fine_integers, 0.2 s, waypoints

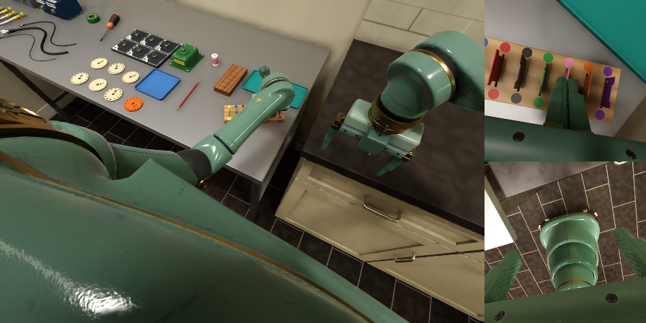R 405 -47 219, 0 0 -100, 0 -100 0, 110. L 569 238 46, 43 29 -86, 57 -82 0, 0. Camera 91 34 606, 40 25 -88, 53 -85 0
40496,-4739,21911,31412,1,-15,11000,56882,23758,4587,-27520,-8568,-7678,20

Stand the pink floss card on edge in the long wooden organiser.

40506,-4661,21913,31412,1,-12,11000,56912,23750,4527,-27514,-8567,-7758,1567
